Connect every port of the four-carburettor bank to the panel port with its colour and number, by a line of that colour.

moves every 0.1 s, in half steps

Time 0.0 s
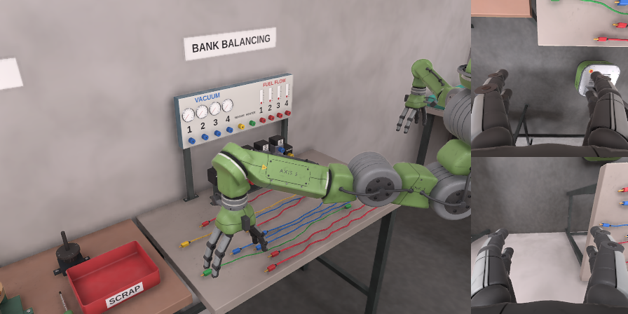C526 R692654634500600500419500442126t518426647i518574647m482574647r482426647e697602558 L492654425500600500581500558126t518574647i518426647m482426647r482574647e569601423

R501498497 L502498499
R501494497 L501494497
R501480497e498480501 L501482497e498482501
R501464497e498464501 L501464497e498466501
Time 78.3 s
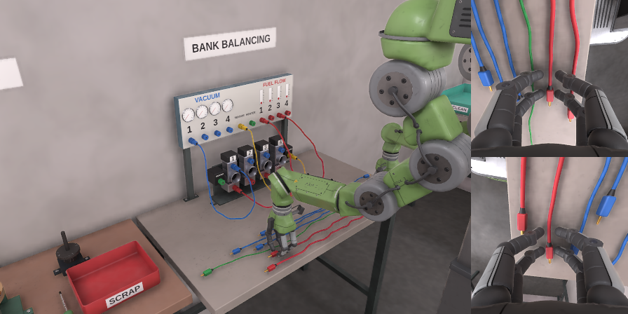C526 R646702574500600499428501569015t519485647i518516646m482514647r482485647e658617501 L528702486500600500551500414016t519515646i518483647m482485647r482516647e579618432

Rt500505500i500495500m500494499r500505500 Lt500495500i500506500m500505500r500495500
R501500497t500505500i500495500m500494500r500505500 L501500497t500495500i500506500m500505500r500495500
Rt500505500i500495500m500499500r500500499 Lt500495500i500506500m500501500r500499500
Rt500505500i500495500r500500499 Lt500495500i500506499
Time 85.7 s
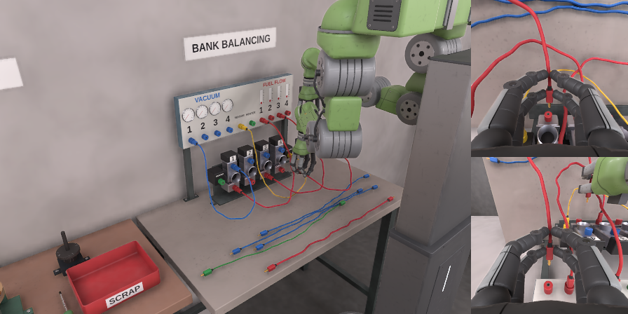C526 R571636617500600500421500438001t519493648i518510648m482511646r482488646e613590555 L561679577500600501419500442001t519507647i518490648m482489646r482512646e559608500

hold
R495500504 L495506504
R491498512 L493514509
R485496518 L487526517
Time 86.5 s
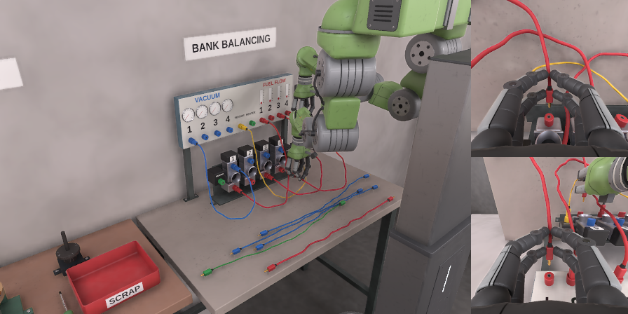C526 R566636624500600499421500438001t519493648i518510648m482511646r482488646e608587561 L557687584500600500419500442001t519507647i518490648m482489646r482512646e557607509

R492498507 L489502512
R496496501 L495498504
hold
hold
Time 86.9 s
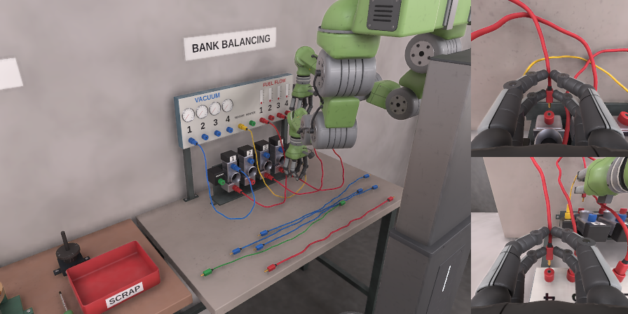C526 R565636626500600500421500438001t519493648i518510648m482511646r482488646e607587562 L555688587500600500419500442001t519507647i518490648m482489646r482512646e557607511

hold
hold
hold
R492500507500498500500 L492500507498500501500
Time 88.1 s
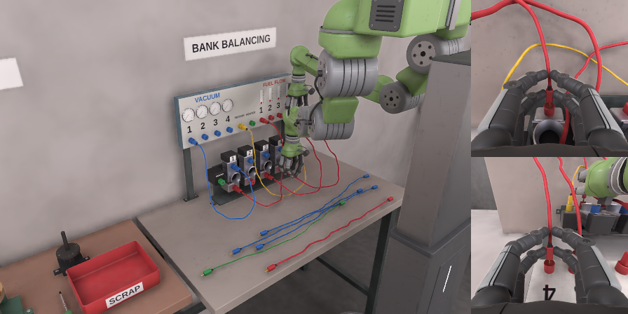C526 R561637632500600500422500437001t519493648i518510648m482511646r482489646e603584569 L551688592500600499419499442001t519507647i518490648m482489646r482512646e555602519

hold
hold
hold
hold
R493496505 L489494512
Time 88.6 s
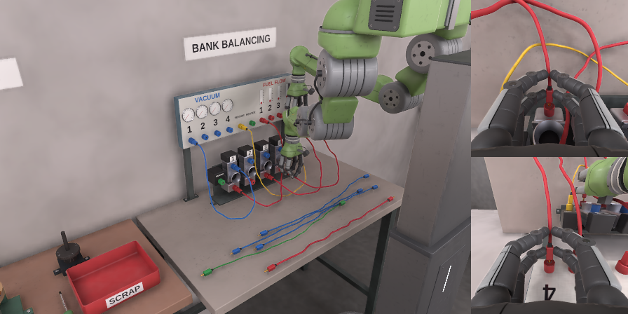C526 R561637632500600500422500437002t519493648i518510648m482511646r482489646e603584569 L551689592500600499419499442001t519507647i518490648m482489646r482512646e555602519

R489494510 L484492520
R486494513 L478488527
R486494515 L476486529
R483494519 L478484529
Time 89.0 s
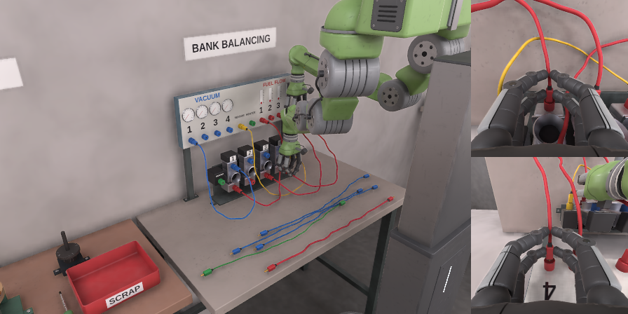C526 R560636633500600499422500437002t519493648i518510648m482511646r482489646e602582571 L549688594500600498418499442001t519507647i518490648m482489646r482512646e553599524

R482494521
R480494522 L483490523504500501500
R483494517 L482492521
R483494517
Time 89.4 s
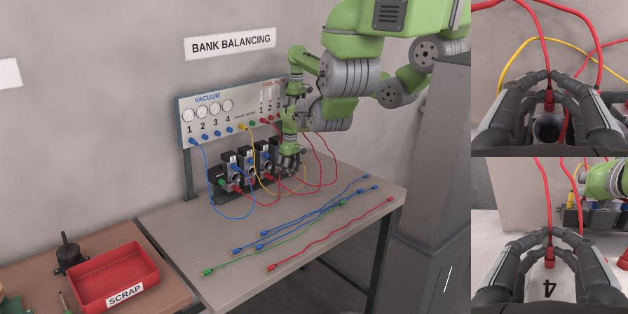C526 R559636634501600499423500437002t519493648i518510648m482512646r482489646e600581573 L549688594501600498418499443001t519507647i518490648m482489646r482512646e553598525

hold
R483496519
hold
hold
R492498507501500502500t499528483i500461474m500465478r500532480 L491496512501500502500t499474484i500538474m500535478r500466479
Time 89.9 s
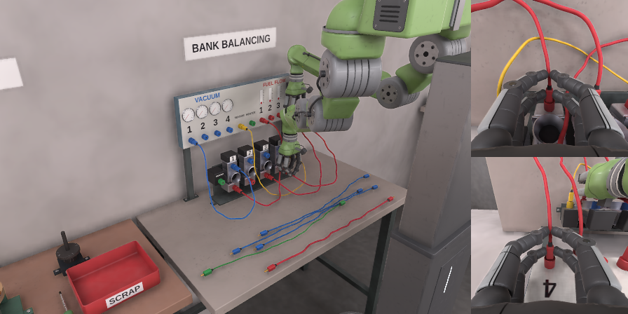C526 R559636634501600499423500437002t519493648i518510648m482512646r482489646e600581573 L549688594501600498418499443001t519507647i518490648m482489646r482512646e553598525

R499498498500500500500t499513491i500478487m500480490r500517491 L498498501t500489492i500521487m500519489r500481490
Rt500494497i500501496m500500498r500499499 L499498498500500500500t500506498i500499497m500499498r500500499
R497498499t500488499i500509498m500508500r500492501 Lt500512500i500490499m500492501r500508501
Rt499487500i500511499m500508500r500491501 Lt499513501i500488500m500491501r500509501
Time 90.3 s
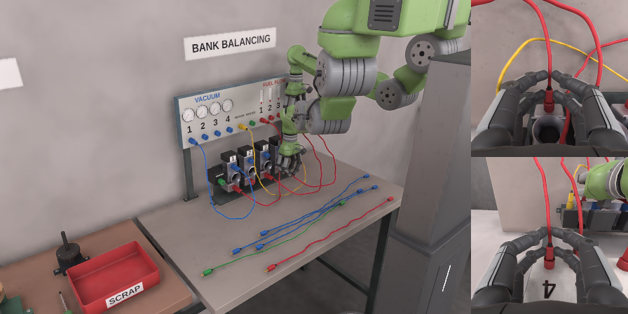C526 R559636634501600498423500436007t519488645i518511645m482514646r482486646e601582572 L549688594501600497418499443007t519512645i518489646m482486646r482514646e554599523

Rm500508501r500492501 L499496498t499509501m500492501r500508501
R506494492t500497501i500504501m500503501r500496501 L508486487t500503500i500496500m500493500
R511486483t500501500r500499500 L516468480t500499500m500494500r500501500
R515478478m500499500r500501500 L520438478i500501500r500499500
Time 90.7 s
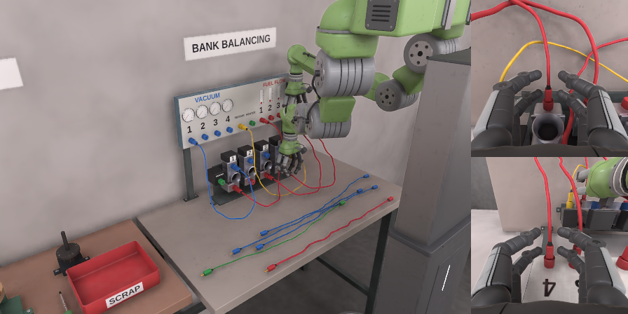C526 R560635634501600499423500437025t518480647i518520647m482520647r482479647e602582570 L550685593501600498418499442024t518520647i518480646m482479646r482521647e554601520

R517476475 L512412481m500499500
R511480483 L507402489m500503500r500498500
R501486491 L502410495
R497492499 L499436498
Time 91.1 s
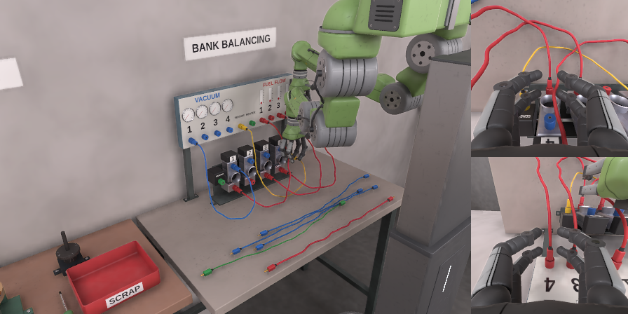C526 R562631631501600499423500437024t518481647i518520647m482520647r482480647e604581568 L552667591500600499418499443023t518519647i518480647m482479647r482519647e556597515

L497460499
L499480496
hold
Lr500501500
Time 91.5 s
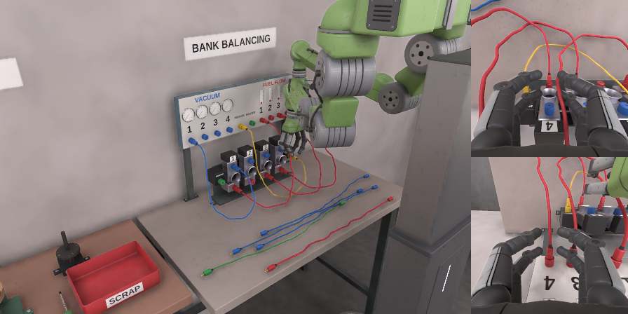C526 R562631631501600499423500437024t518481647i518520647m482520647r482480647e604581568 L552662591500600498418499443023t518519647i518480647m482480647r482519647e555594515

hold
R501498496
hold
hold
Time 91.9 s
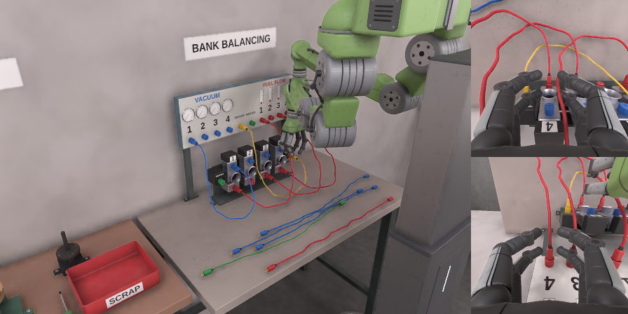C526 R562631631501600499423500437024t518481647i518520647m482520647r482480647e604581568 L552662591500600498418499443023t518519647i518480647m482480647r482520647e555594515

hold
B492500500
B477500500
B461500500
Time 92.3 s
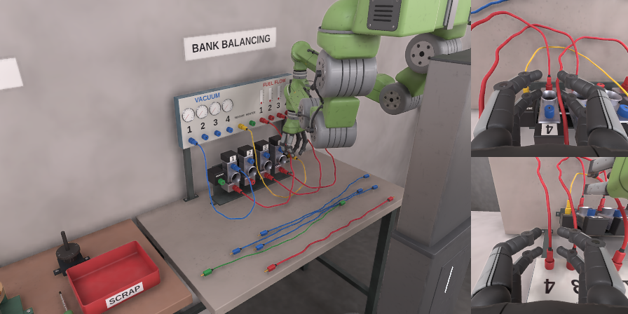C526 R562632630501600498423500437024t518481647i518520647m482520647r482480647e606581565 L552662590501600497418499443023t518519647i518480647m482480647r482520647e558594512

B451500500
B448500500
B453500500
B465500500
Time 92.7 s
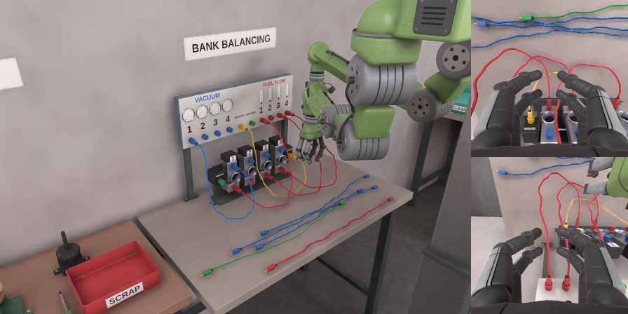C526 R578630609500600499423500437023t518481647i518520647m482520647r482480647e619581548 L568661569500600498418499443023t518519647i518480647m482480647r482520647e570594495

B482500500
hold
hold
hold
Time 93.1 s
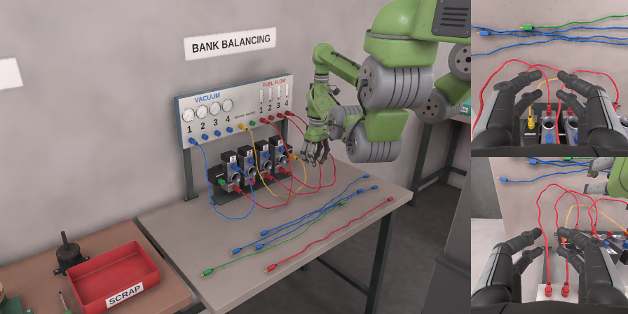C526 R579631608501600499423500437023t518481647i518520647m482520647r482480647e621581545 L569662568500600497418499443023t518519647i518480647m482480647r482520647e572594492

hold
hold
hold
hold
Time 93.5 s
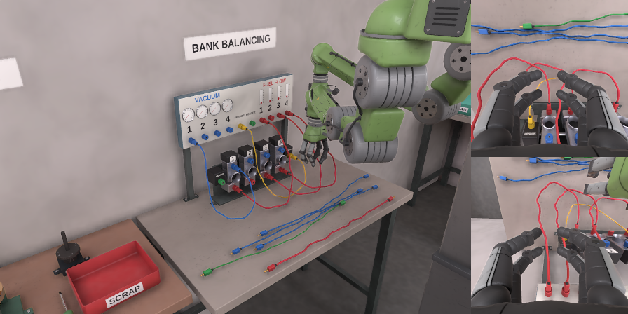C526 R579631607501600499423500437023t518481647i518520647m482520647r482480647e621581544 L569661567500600498418499443023t518519647i518480647m482480647r482520647e573594491

hold
hold
hold
R508504493 L506486487
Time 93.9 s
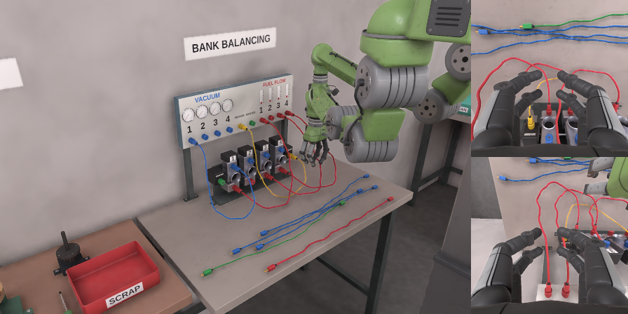C526 R579631608501600498423500437023t518481647i518520647m482520647r482480647e621581545 L569662568500600497418499443023t518519647i518480647m482480647r482520647e572594492

R521510486500502500500 L518470473
R536522481500508500500 L531452455500492500500
R544532480502518499500 L538440444500482500500
R548540479502528499500 L538436438500474500500
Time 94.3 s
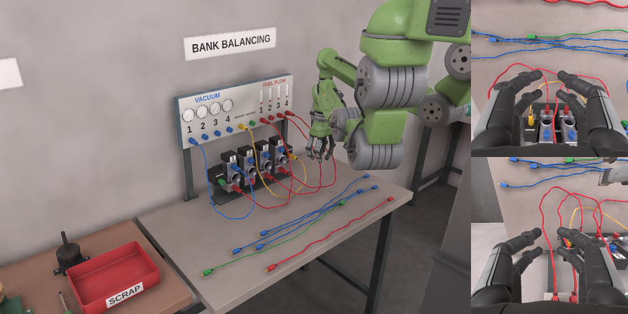C526 R584635606501600498420500440023t518481647i518520647m482520647r482480647e625585541 L573655562500600498420499440023t518519647i518480647m482480647r482520647e575593484

R547542482500532500500 L534436435500468500500
R547542482500534500500 L517446426498466501500e504492439
R547542482500536500500e516516486 L495460419497466499500e497512436
R547542482500536500500e529528475 L467484418497466499500
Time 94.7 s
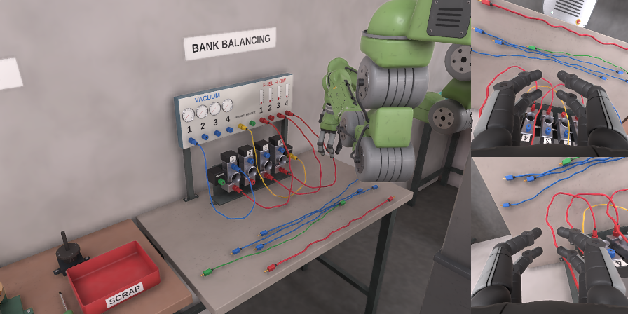C526 R595645602501600498407500464023t518481647i518520647m482520647r482480647e632591535 L578642546500600499438500421023t518519647i518481647m482480647r482520647e576592470

R548540479502536499500 L444508424498466501500
R548542479502536499500 L429528431498466501500
R547538482502536499500 L422534440498464501500
R548542481500536500500 L420542447498464501500
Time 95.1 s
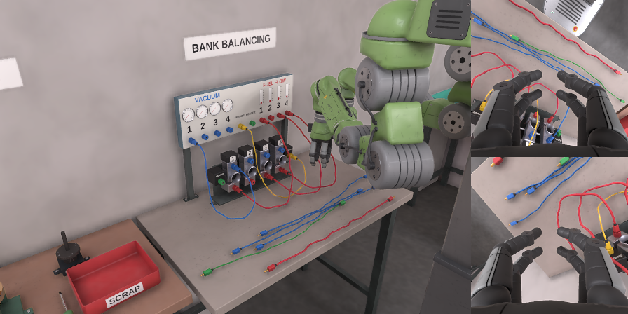C526 R605654598500600499401500490023t518481647i518520647m482520647r482480647e638597529 L564646532501600499460500408023t518519647i518481647m482480647r482520647e573597457

R549542483500536500500 L420544454498466501500
R548542481500536500500 L420546458500468500500
R547542482500536500500 L420548458501466502500
R546542480500536500500 L422548458501466502500
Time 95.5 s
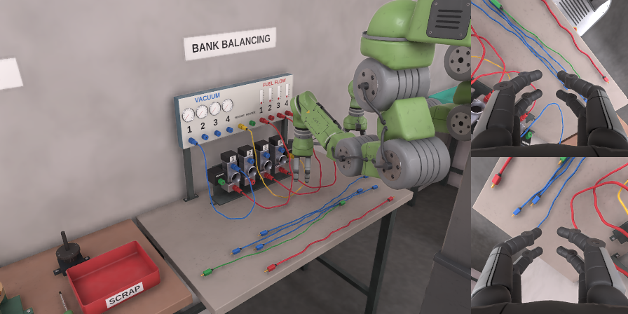C526 R614662595500600499401500513023t518481647i518520647m482520647r482480647e643602523 L549654524502600499480499402023t518519647i518481647m482480647r482520647e570601450

R546542480501534497500 L423550457501466502500
R546542480501534497500 L424550459501466502500
R545544478500536500500 L423550457499466503500
R543546477500536500500 L427552456499468503500
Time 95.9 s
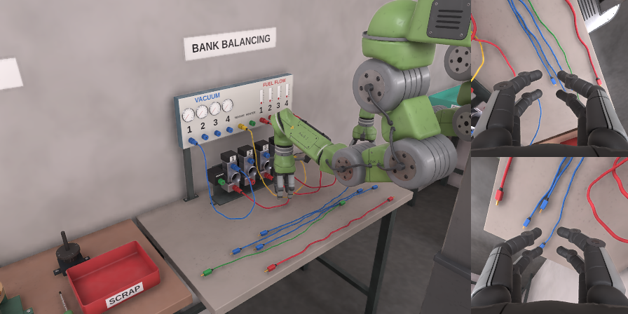C526 R625673591500600499409500541023t518481647i518520647m482520647r482480647e648605517 L531666514502600499509499400023t518519647i518481647m482480647r482520647e568605448

R540548475502536499500 L434558455501468502500
R535548473502536499500 L443564452501466504500
R530550470500536500500 L457568449501466504500
R524548472500534500500 L485568452501466502500
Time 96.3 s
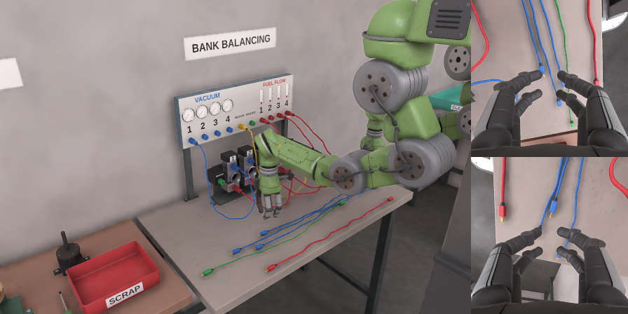C526 R632683585500600499423500564023t518481647i518520647m482520647r482480647e651609511 L518680505501600500533499406023t518519647i518481647m482480647r482520647e567610446

R520544474502534499500 L511566460501468502500
R515534482502528499500 L518550473501474502500
R507522489500520500500 L512530485501480502500
R503510497500510500500 L506514494
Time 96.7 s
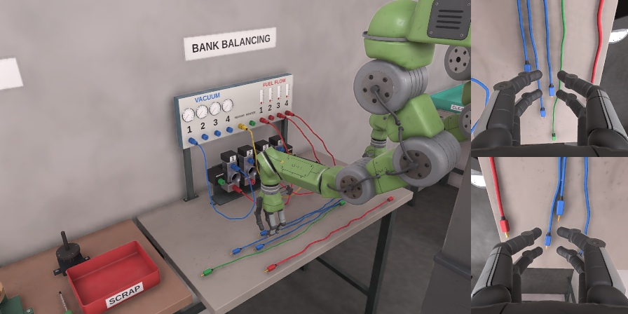C526 R635691582500600500437500577023t518481647i518520647m482520647r482480647e652611508 L520690499501600500549500413023t518519647i518481647m482480647r482520647e570613442

hold
L499500498
hold
hold
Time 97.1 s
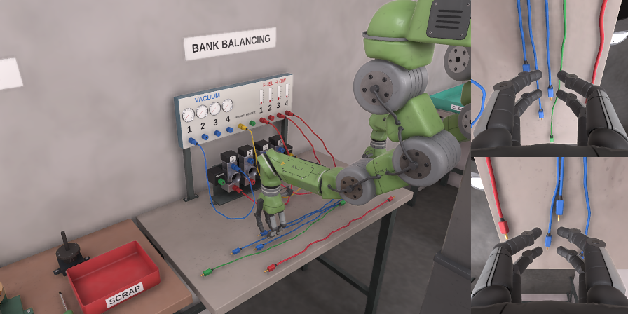C526 R635691582500600500439500579023t518481647i518520647m482520647r482480647e652611508 L520692498500600500552500414023t518519647i518481647m482480647r482520647e570613442

hold
R499498498
hold
L502500499
hold
L502498499
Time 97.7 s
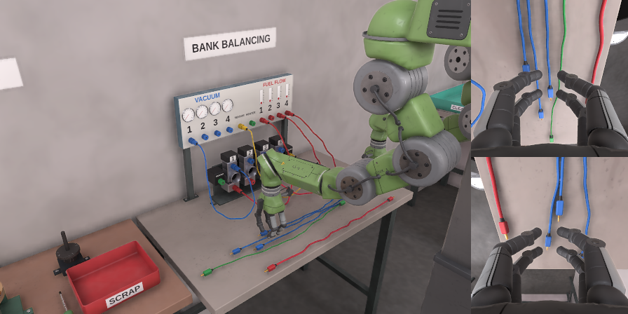C526 R635691582500600500439500579023t518481647i518520647m482520647r482480647e652611508 L520691499500600500552500414023t518519647i518481647m482480647r482520647e570613441

L502498499
hold
R501500497 Lt500498500i500502500m500502500r500498500
R502506499500504500500 L502506499500498500500t500496499i500505499m500505499r500495499
R502512499500508500500 L503512501500496500500t500498500i500502500m500502500r500498500
R504524499500514500500 L504522505500494500500
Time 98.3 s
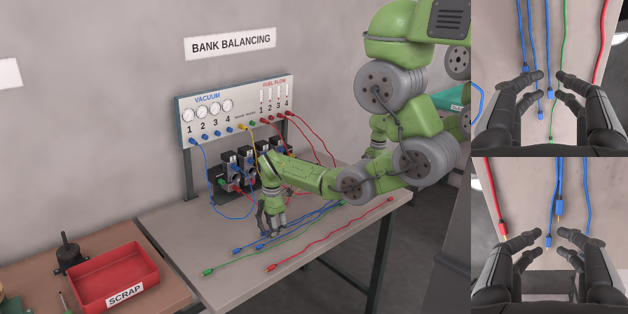C526 R635693582500600500441500581023t518481647i518520647m482520647r482480647e651612509 L521693499500600500553500415017t518517646i518484646m482483646r482517646e570614442

R504532499500516500500 L504530505501492502500
R502534499500514500500 L503534501501492502500t500501500
R502532499500510500500t500503500i500497500m500497500r500503500 L502532499
R502522499502506499500t500505500i500495500m500495500r500505500 L499524498500498500500
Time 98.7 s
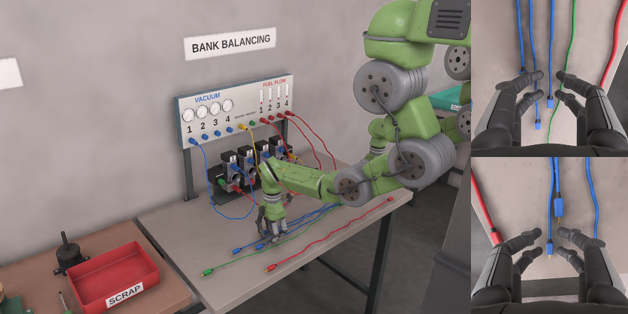C526 R636700582500600499449501586023t518481647i518520647m482519647r482481647e651614510 L521700500500600500557500418018t518518647i518483646m482483646r482517647e569616443

R501512497i500495500 L499514498
R499504498t500505500i500495500m500495500r500505500 L491506486
R499500498t500505500i500495500m500495500r500505500 L479500476t500497500i500503500m500502500r500497500
Rt500505500i500495500m500495500r500505500 L474498475t500495500i500505500m500505500r500495500
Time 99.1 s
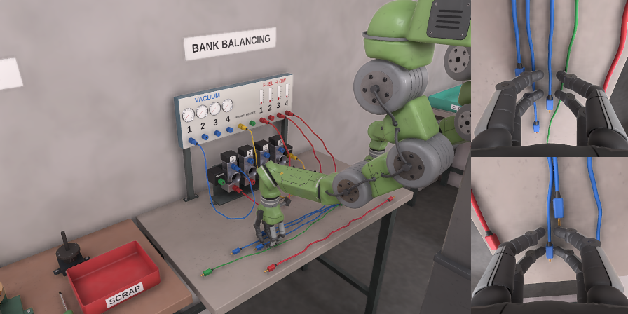C526 R636702582500600500450500587010t518488647i518514647m482514647r482486647e651614510 L519702497500600500557500418018t518517647i518483647m482483646r482517647e569616443

Rt500505500i500495500m500499500r500501500 L479500482
Rt500505500i500494500 L488500489t500495500i500505500m500505500r500495500
Rt500505500i500494500m500500499r500500499 Lt500495500i500505500m500501500r500499500
Rt500505500i500494500 Lt500495500i500505500m500499500
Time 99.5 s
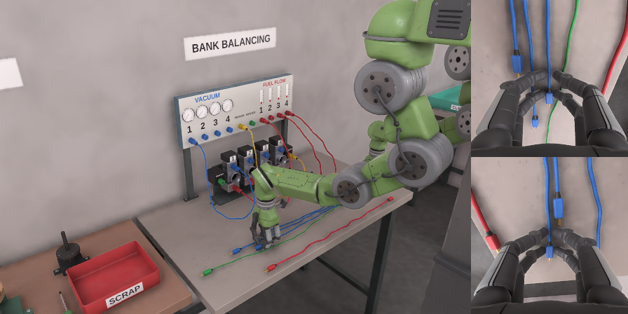C526 R636702582500600500450500587002t518492647i518510648m482514647r482486647e651614510 L516702495500600500557500418006t518511647i518489647m482486647r482513647e568617443

Rt500507499i500493499 Lt500495500i500505500
Rt500508496i500489495m500490497r500510497 Lt500495500i500505500
Rt500519489i500473485m500475488r500525488 Lt500494500i500506500m500501500
Rt500528482i500461473m500463478r500537478 Lt500493499i500507499
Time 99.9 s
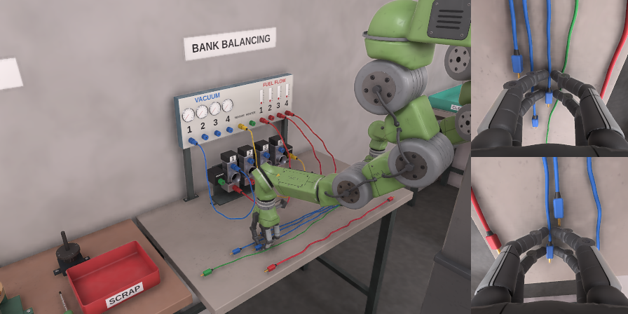C526 R636701582500600500450500587001t518492648i518509648m482513646r482488646e651614510 L516702495500600500557500418001t518508648i518491648m482485647r482513647e568616443

Rt500530481i500459470m500461475r500538475 Lt500492496i500511495m500509497r500491497
Ri500459471r500537476 Lt500480489i500527485m500525488r500475488
Lt500471482i500539473m500537478r500463478
Lt500469480i500542470m500539475r500461474
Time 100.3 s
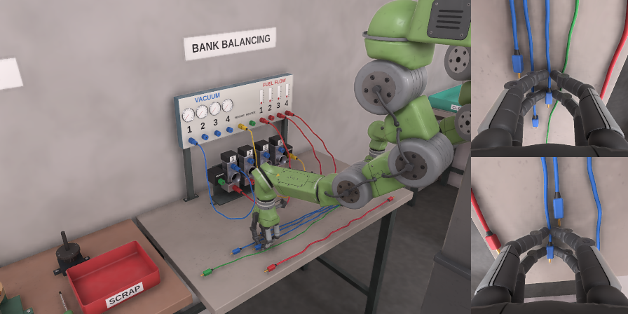C526 R636702582500600500450500587000t518493647i518508647m482512646r482489646e651614510 L516702495500600500557500418000t518508648i518491648m482488646r482511646e568616443

Lr500462475
hold
R502490499 L501492497
R502476499 L501480497
R496454506500494500500 L498462501500506500500
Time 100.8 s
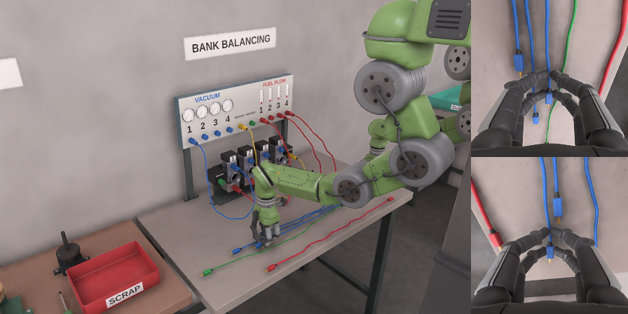C526 R636698582501600500450500586000t518493647i518508647m482512646r482489646e651613510 L516699495500600500557500418000t518507648i518492648m482488646r482511646e568616442

R488436515500484500500 L497450503500514500500
R478428522500474500500 L493442509500522500500
R468430524500466500500 L491440512500530500500
R455440510500462500500 L488440515500534500500
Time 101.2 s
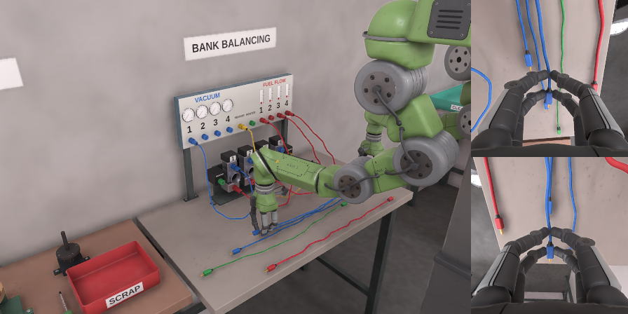C526 R630684586501600501433500574000t518493647i518508647m482512646r482489646e650609512 L514687497500600500541500409000t518507648i518492648m482488646r482511646e568613443

R443450488500462500500 L488440515500534500500
R437458471500462500500 L488440515500534500500
R434462464498462501500 L489442517500534500500
R437468459498462501500 L490442520500534500500
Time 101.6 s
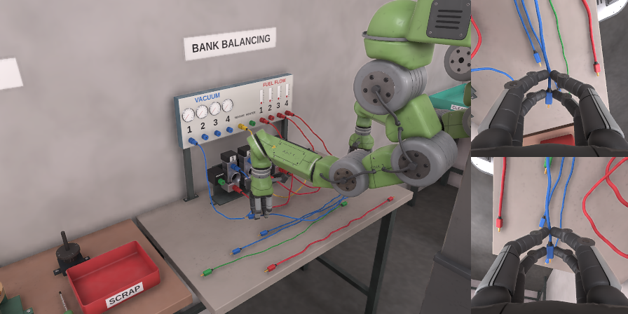C526 R617676581501600500415500553000t518493647i518508647m482512646r482489646e648606511 L512675501499600500517500401000t518507648i518492648m482488646r482511646e566609445

R436472457498462501500 L493444524499534498500
R435474455498462501500e492500488 L495446527499534498500
R437474454498462501500e492506488 L496446531500534500500
R439476453498462501500e490504491 L499448532500534500500
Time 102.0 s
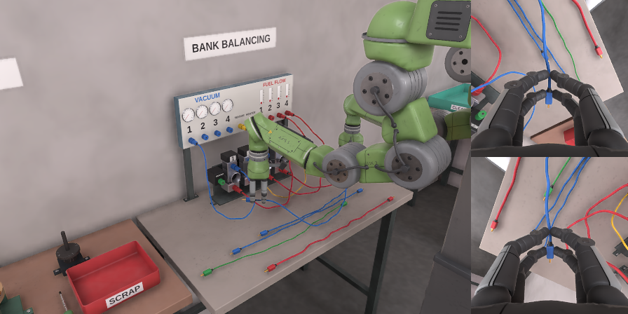C526 R603670571501600500404501527000t518493647i518508647m482512646r482489646e646606508 L511663507500600500492500400000t518507648i518492648m482488646r482511646e563606449

R439476453499462503500 L500450536500534500500
R437476452499462503500 L501450538500534500500
R439478452500462500500 L501452540500534500500
R437478452500462500500 L504454541500534500500
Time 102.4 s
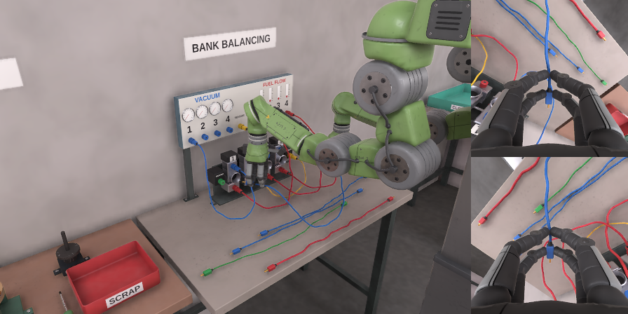C526 R589665562501600501400501499000t518493647i518508647m482512646r482489646e644605506 L511653516500600500467500406000t518507648i518492648m482488646r482511646e559602455

R437478452498462501500 L504456543500534500500
R437478452498462501500 L505456545500534500500
R437476452498462501500 L505458545500534500500
R439478452498462501500 L505458545500534500500
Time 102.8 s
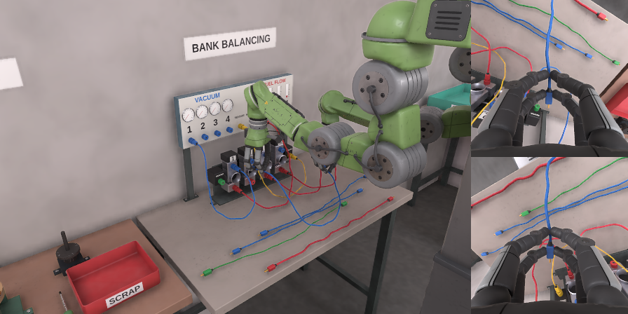C526 R575661552501600500404501472000t519493647i518508647m482512646r482489646e638603506 L511644526500600500444500417000t518507648i518492648m482488646r482511646e556597463

R437476452499462503500 L504458543500534500500
R439478458498462501500 L503460544502534499500
R441480465500462500500 L499466540502534499500
R455486480500468500500 L495478534500530500500
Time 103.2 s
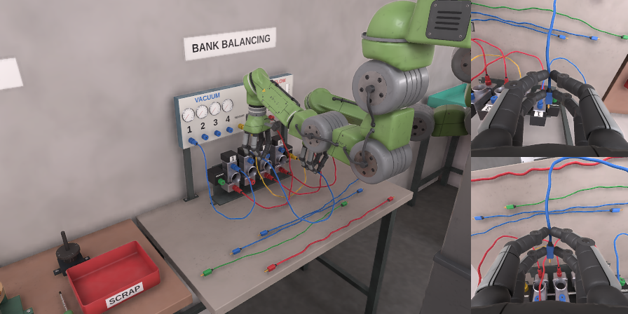C526 R564657545501600500414501449000t519493647i518508647m482512646r482489646e631601507 L511637534500600500428500431000t518507648i518492648m482488646r482511646e553592470

R471492495498476501500 L493488522500522500500
R487494505499486503500 L495496510500512500500
R499498503
hold
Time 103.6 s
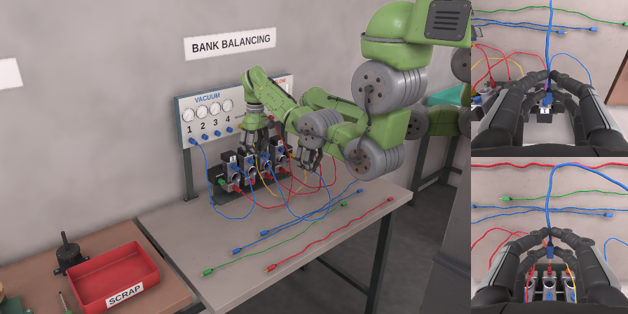C526 R559656544500600500421500439000t519493647i518508647m482512646r482489646e628601508 L510636537500600500420500439000t518507648i518492648m482488646r482511646e551591474

hold
hold
hold
hold
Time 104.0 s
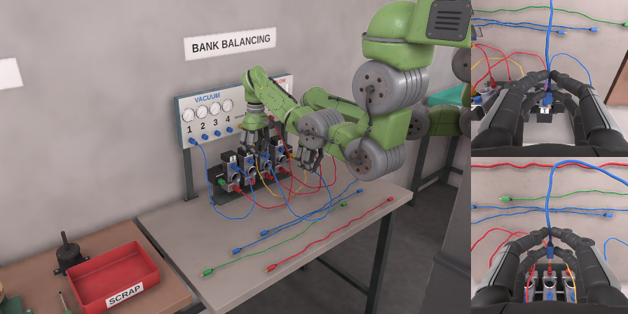C526 R560656544500600500421500439000t519493647i518508647m482512646r482489646e628601508 L510636537500600500421500439000t518507648i518492648m482488646r482511646e551591474

R503500501
hold
hold
hold
B501500500
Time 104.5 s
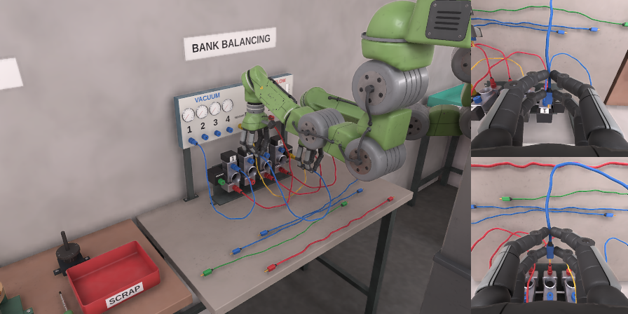C526 R560656545500600500421500439000t519493647i518508647m482512646r482489646e628601508 L510636537500600500421500439000t518507648i518492648m482488646r482511646e551591474

B508500500
B520500500
B532499500
B540499500
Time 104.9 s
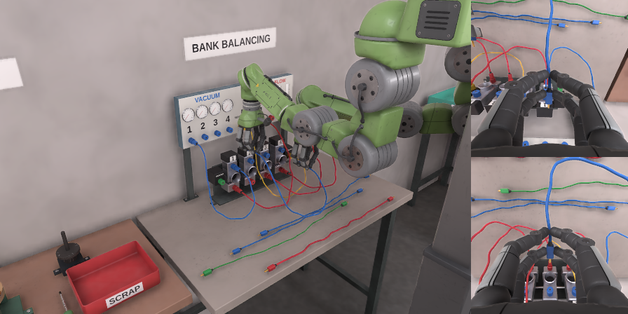C526 R555656551500600501421500439000t519493647i518508647m482512646r482489646e623601514 L505635543500600500421500439000t518507648i518492648m482488646r482511646e547591480

B544499500
B543499500
B537499500
B527499500
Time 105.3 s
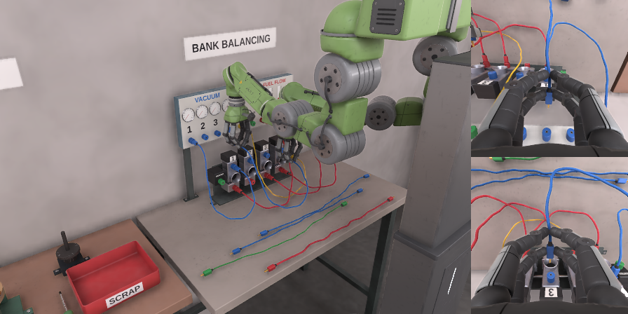C526 R544657568500600499420500439000t519493647i518508647m482512646r482489646e613601529 L494637560500600499421500439000t518507648i518492648m482488646r482511646e537591494

B515500500
hold
hold
hold
